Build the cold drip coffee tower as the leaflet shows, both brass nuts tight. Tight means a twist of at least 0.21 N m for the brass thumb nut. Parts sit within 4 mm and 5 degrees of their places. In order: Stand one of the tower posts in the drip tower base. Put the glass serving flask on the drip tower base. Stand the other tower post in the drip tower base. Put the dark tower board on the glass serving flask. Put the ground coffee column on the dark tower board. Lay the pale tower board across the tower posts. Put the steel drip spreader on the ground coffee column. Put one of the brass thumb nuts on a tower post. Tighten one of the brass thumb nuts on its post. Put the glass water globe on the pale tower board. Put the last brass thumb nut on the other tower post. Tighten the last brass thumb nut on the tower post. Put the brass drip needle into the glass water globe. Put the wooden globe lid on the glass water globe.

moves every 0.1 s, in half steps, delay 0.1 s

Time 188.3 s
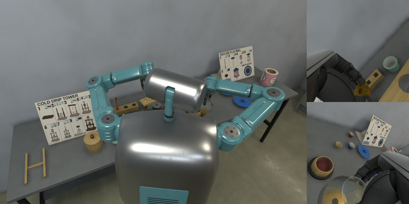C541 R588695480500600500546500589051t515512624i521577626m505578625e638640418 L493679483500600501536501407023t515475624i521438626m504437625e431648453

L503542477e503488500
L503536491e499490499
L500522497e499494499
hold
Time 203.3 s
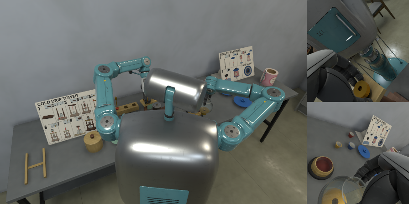C541 R588695480500600500546500589051t515512624i521577626m505578625e638640418 L493693478499600501454499589037t515479625i521428626m504428625e433635452

L499498499500392497500
L500498500500392497500
L500500500501392499500
L500500497501392499500e446456444
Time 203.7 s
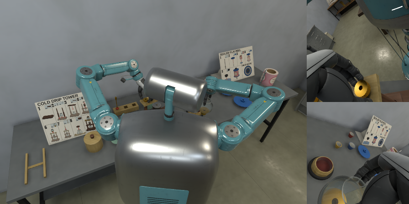C541 R588695480500600500546500589051t515512624i521577626m505578625e638640418 L493693478499600500408499540037t515479625i521428626m504428625e420634445

L500498497500404497500
L501498499500416497500e498424459
L501500499501424499500
L501500499500436500500
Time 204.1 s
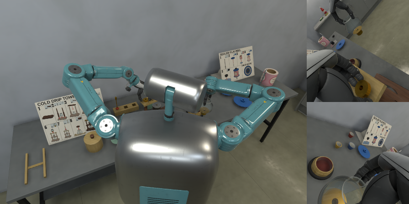C541 R587695480500600500546500589051t515512624i521577626m505578625e638641418 L493693478500600500407500464037t515479625i521428626m504428625e415617433

L500498497500448500500e542432480
L499500499500452500500e524466490
L499500499499452499500e508490497
L500500500500442500500e496514510
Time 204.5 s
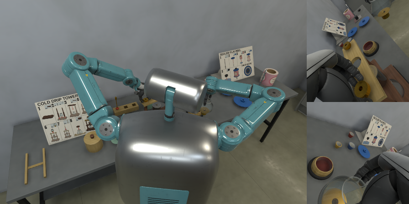C541 R588695480500600500546500589051t515512624i521577626m505578625e638641418 L493693478500600500427500432037t515479625i521428626m504428625e421608431

L500500500500426500500e492538526
L501498504501414499500e500548540
L500498503501402499500e533536549
L500500500501394499500
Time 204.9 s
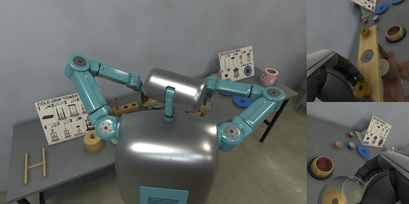C541 R588695480500600500546499589051t515512624i521577626m505578625e638641418 L493693478500600500472500404037t515479625i521428626m504428625e422615438

L501500499500390500500e598482540
L503500500500390500500
L500500500499390501500
L499500499499390501500e593500525
